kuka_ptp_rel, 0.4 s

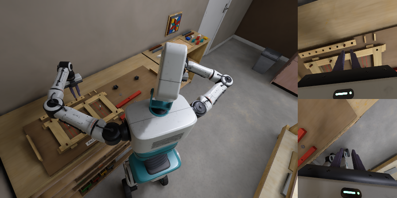R joints 107 70 -90 122 -76 101 -101, 359 -300 156, 0 0 -100, -43 -90 0, 35. L joints 99 51 -97 67 96 -93 34, 548 405 107, -1 -1 -100, 30 -95 1, 22. Torso joints 371. Base. Camera -300 267 984, 57 -31 -76, -36 -93 11

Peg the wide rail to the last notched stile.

L: PTP_REL {A1 -5.20, A2 -1.41, A3 0.10, A4 -5.32, A5 -1.19, A6 4.58, A7 -3.91}
